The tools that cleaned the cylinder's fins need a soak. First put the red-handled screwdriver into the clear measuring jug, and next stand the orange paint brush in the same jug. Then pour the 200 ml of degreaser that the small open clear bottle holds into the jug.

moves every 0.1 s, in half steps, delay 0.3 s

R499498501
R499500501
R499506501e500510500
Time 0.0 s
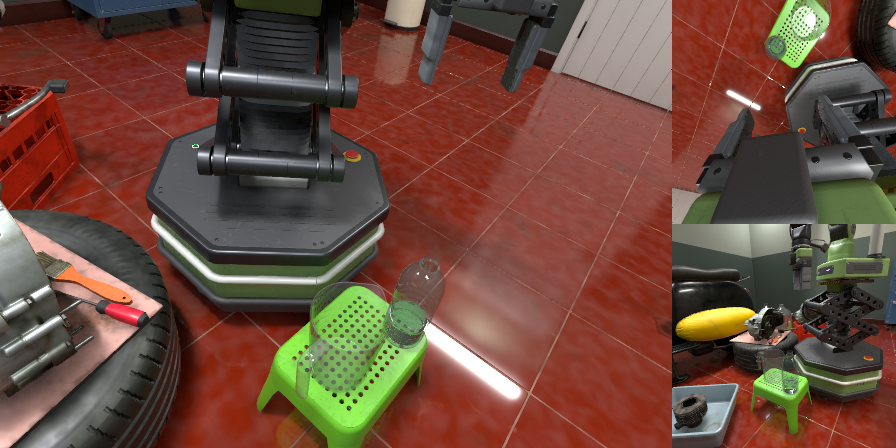C542 R544544367500600500400500493094e522427386

R499510501e500514500
R499508501
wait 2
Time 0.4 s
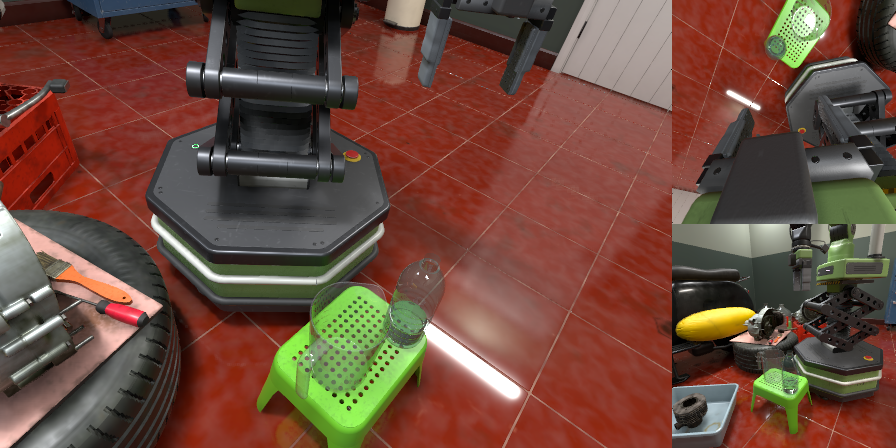C542 R544545367500600500400500493094e522428386

R474512495499492501495
R449530491499482504486
R426546486498472509500
R414554483496468510478
R406558481498466511500
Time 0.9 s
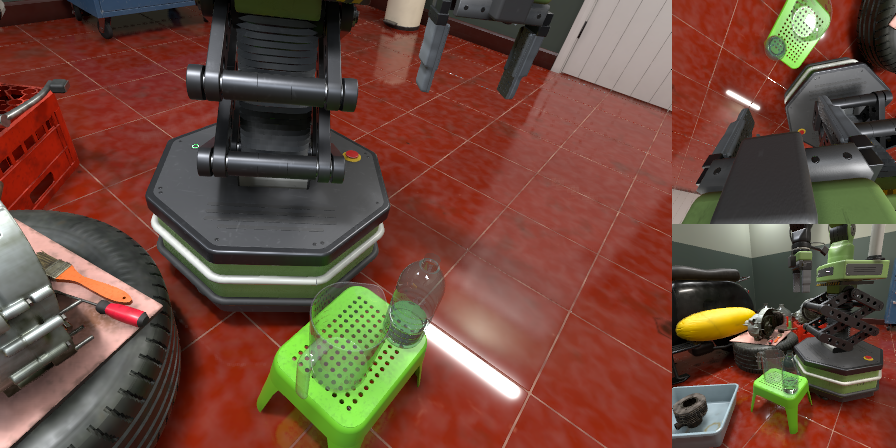C542 R542547366499600500400499491094e522429385

R406558481498464511488
R404560480496464510500
R407560480496466510493
R407558480496466510500
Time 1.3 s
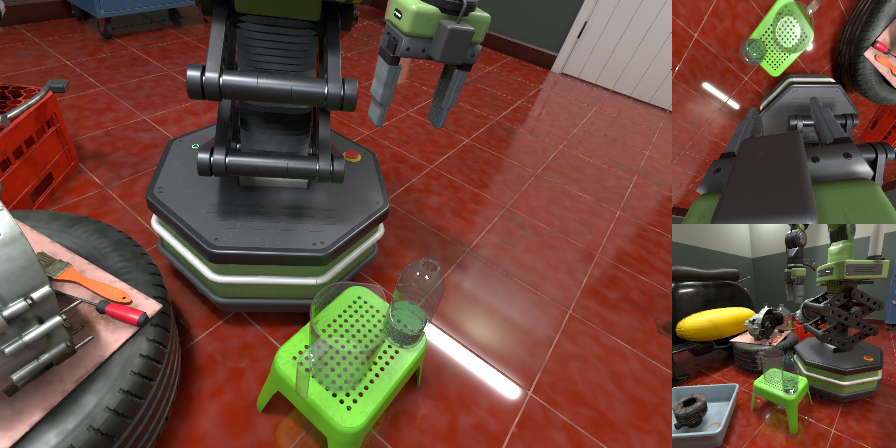C542 R525558363493600498405492469072e520437379

R409558481498466509494
R406558481498468509500
R407558480496468510494
R407558480496468510500
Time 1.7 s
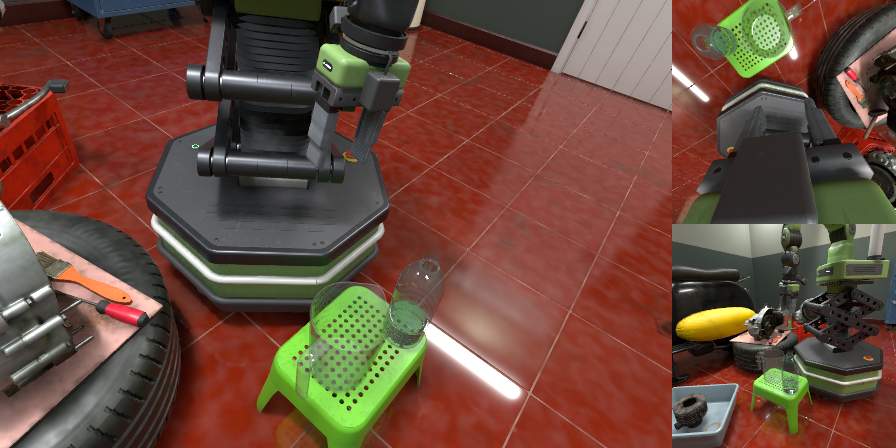C542 R506572358487599493417485446057e516449371

R410558479498470509496
R409558481498470509500
R409558481498470509496
R409558481498470509500
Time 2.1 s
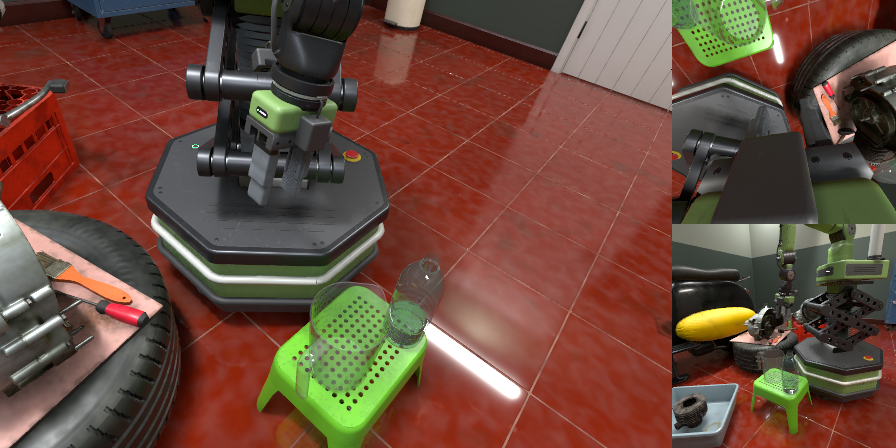C542 R486585354482598487433478429045e508463363

R410558479498472509496
R410558479496472510500
R410560479498472509500
R419566479497476506500
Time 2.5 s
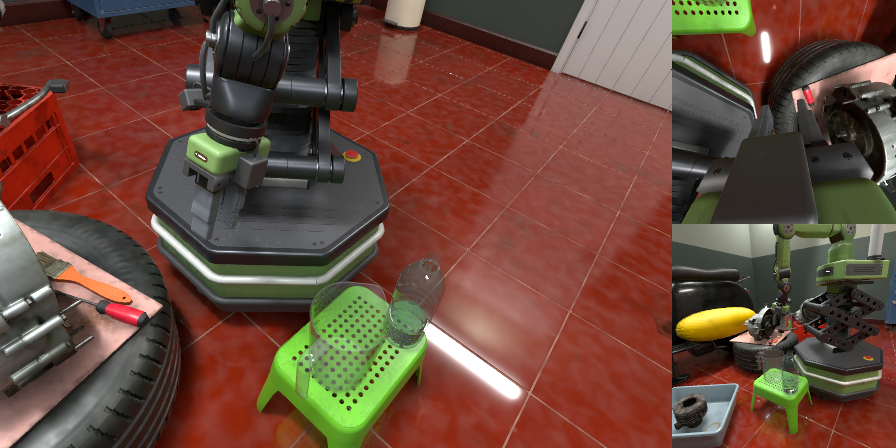C542 R467598349479596482452474416037e497479360

R430570479497480506500
R454562482497488503500
R478546485499496501497
R493526490
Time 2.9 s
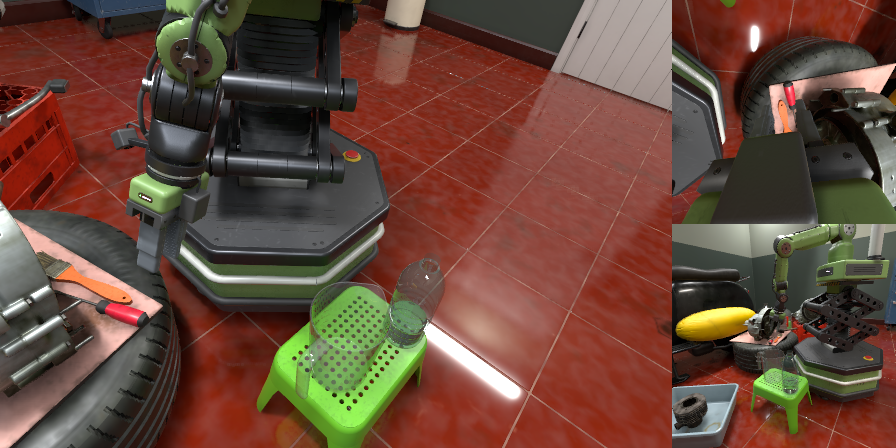C542 R449611344478595477471471409033e484495360

R498510496
hold
hold
hold
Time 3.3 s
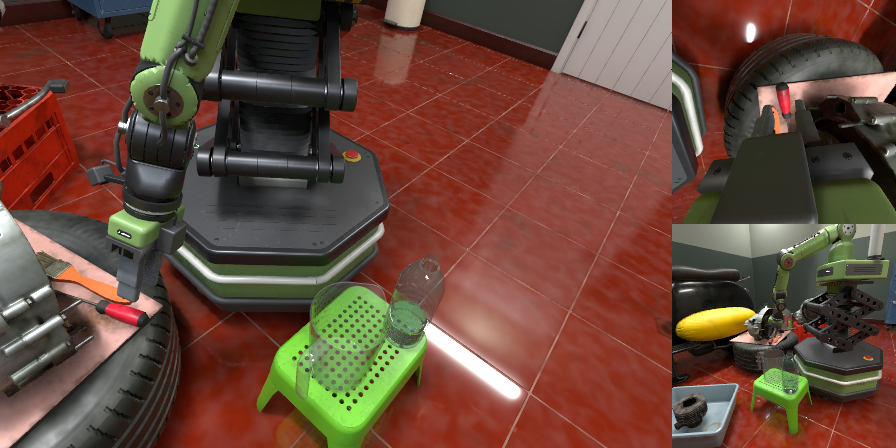C542 R442622341477594475476470408030e478506364

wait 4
R499496501
hold
hold
hold
R497512497500504503500
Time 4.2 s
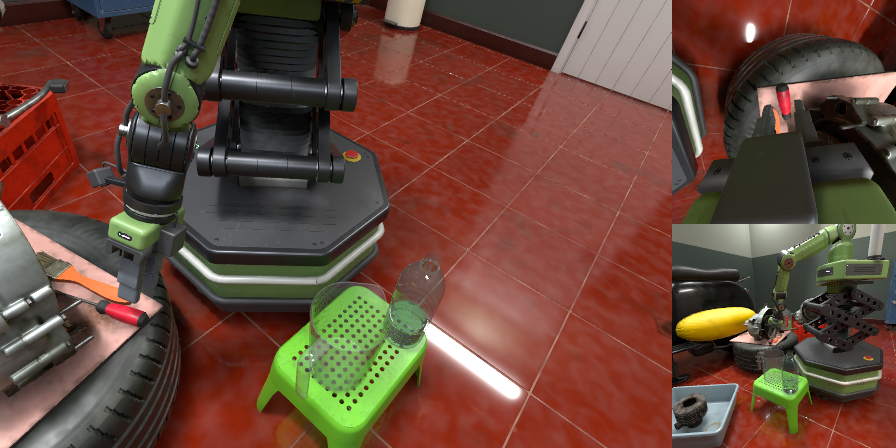C542 R442622341477594475476469408030e478507365

R495526493503510506500
R494536492503510506500
R491538489502508504500
R490534493500504503500
R491526495500502503500
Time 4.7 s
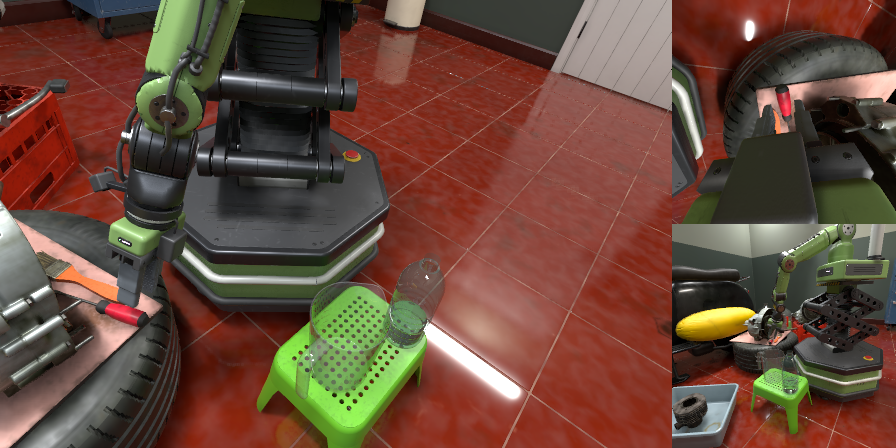C542 R442625341475594476474470408030e478510366

R496516496e484522515
R497508497e476510508
R497502500e482502502
hold
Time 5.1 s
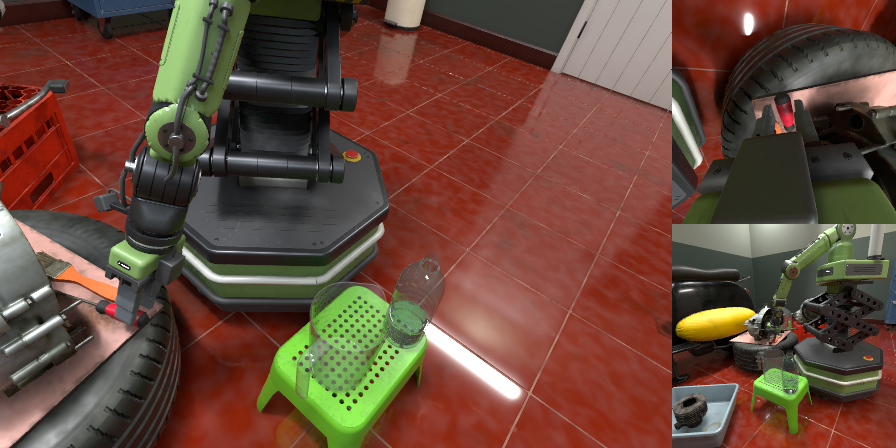C542 R440633339472593478471470409030e475519371

hold
R500498500500500500492
hold
R500498500500500500492
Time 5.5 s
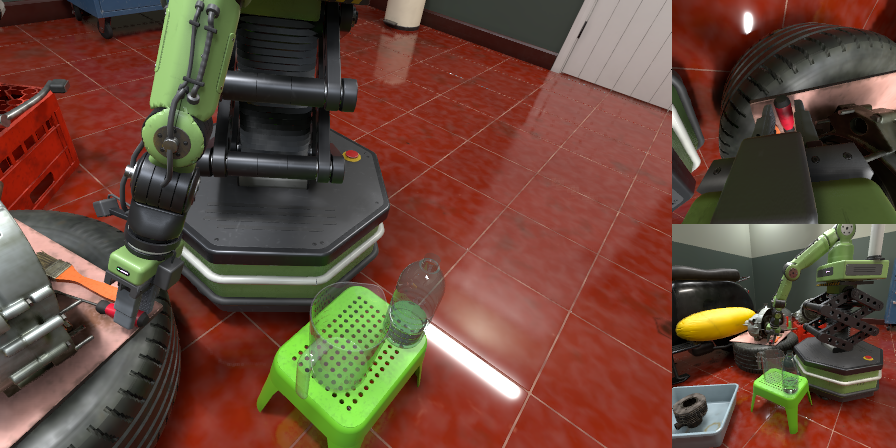C542 R439634338471593478471470409030e472520372

hold
R501498501499500499492
hold
R500498500500500500492
hold
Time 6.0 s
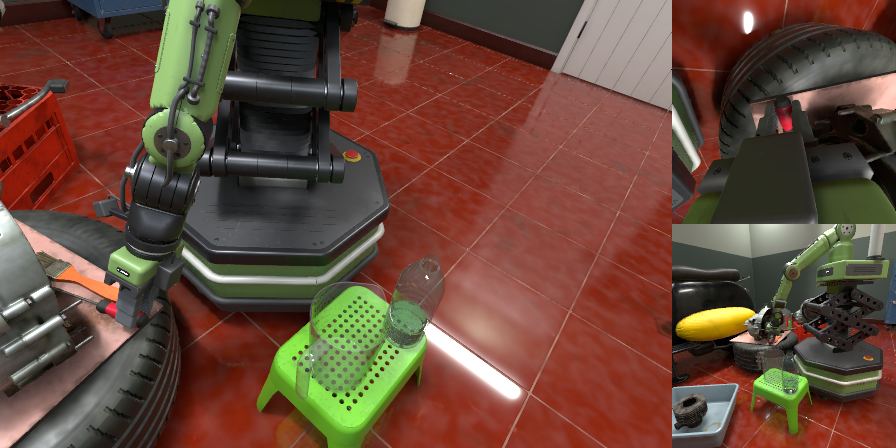C542 R439634338471593478471470409023e472520372

R499498501
hold
hold
hold
R504472504
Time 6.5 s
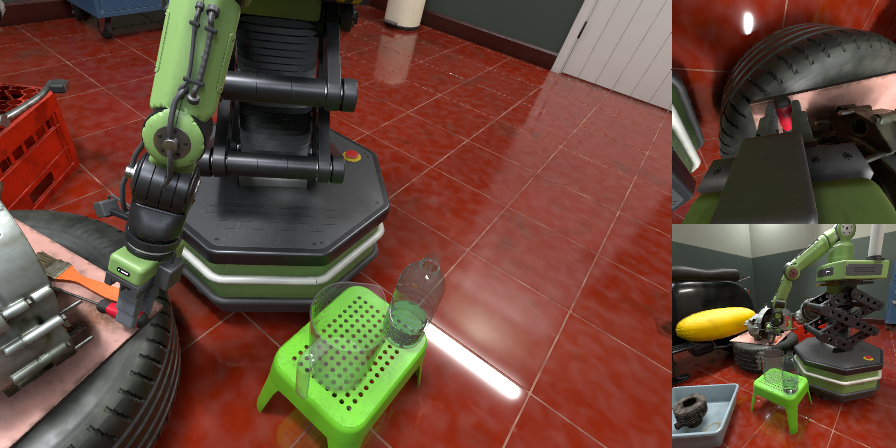C542 R439634338471593478471470409023e472520372

R509444505
R514422505499502499500
R520416508498504496500
R537416504493510490500
R551424498490516485500
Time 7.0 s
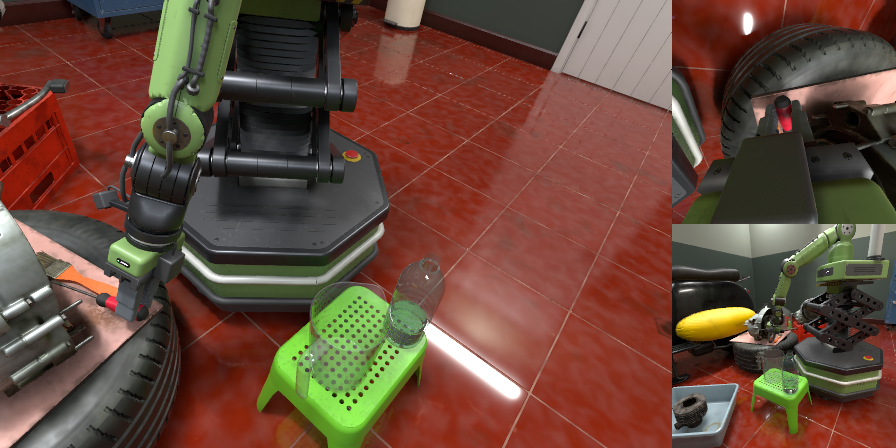C542 R440629339471593478471470409023e474513368

R562438492486520479500
R565450489485522478500
R565456489484524477500
R566456488482524475500
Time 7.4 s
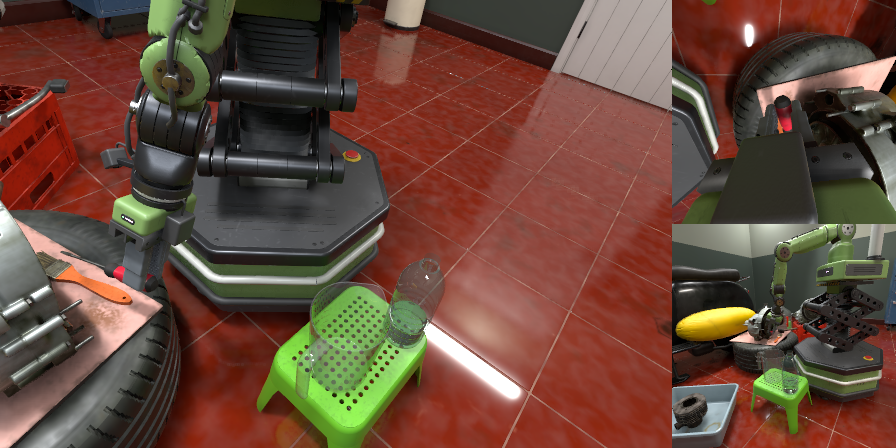C542 R447612340476594475463467413023e477494360

R565456489482524475500
R565458489484522477500
R568460489484522477500
R569462487484522477500
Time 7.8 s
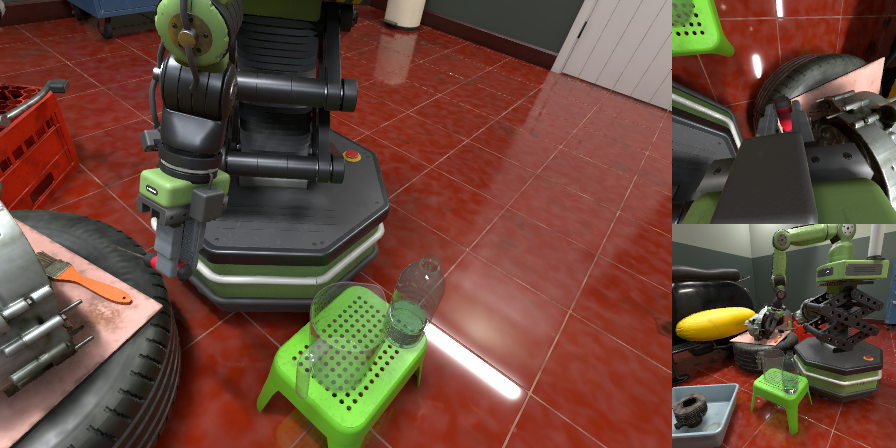C542 R461603337487594467444466425023e478483358

R567464486484522477500
R569468487484524477500
R572470487482524475500
R572474487484522477500
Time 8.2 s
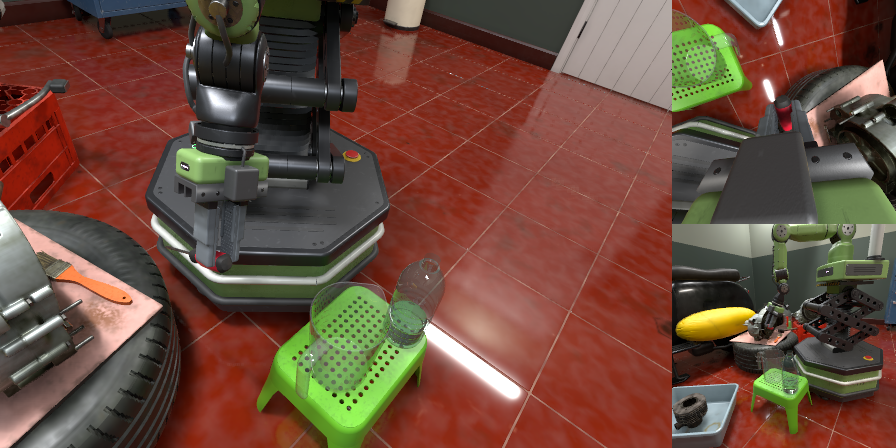C542 R475594335496590457427469440023e480476358

R573478486484522477500
R575480487484524477500
R575482487482524478500e534518502
R576484486482524478500
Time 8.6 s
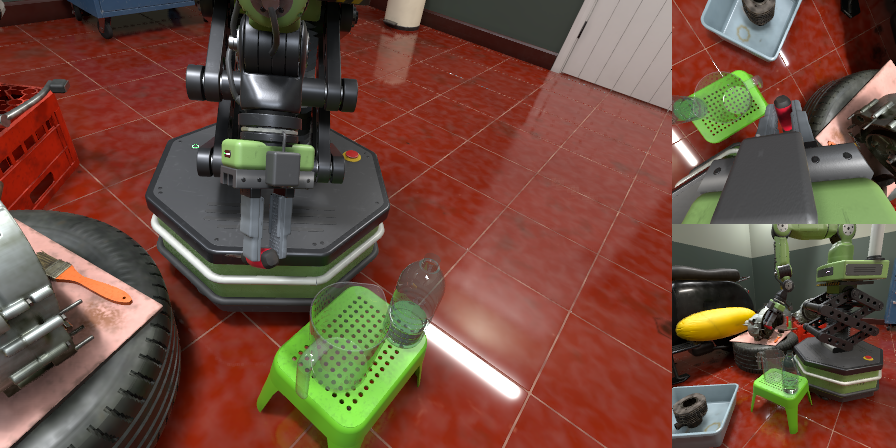C542 R490589332503585447413476457023e484474358

R576484486482524475500
R572484487484522477500
R556486489487518482500
R541490494490512488500
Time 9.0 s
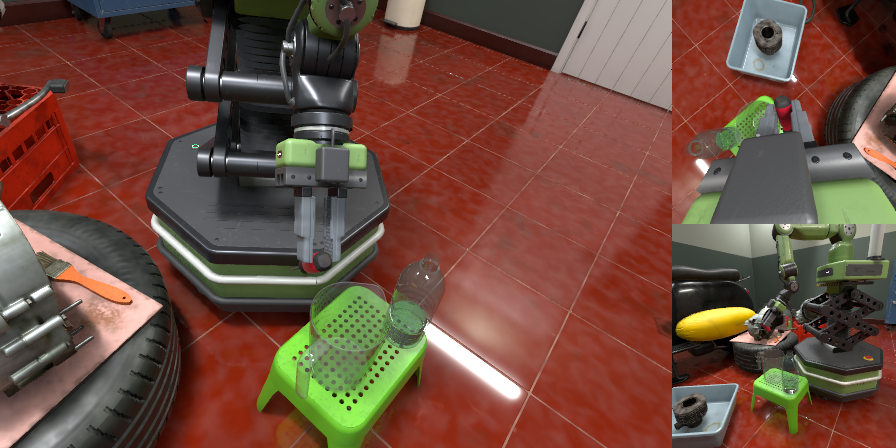C542 R506585329507577436404488475023e492477359

R521494498494506492500
R507496498497502497500
hold
hold
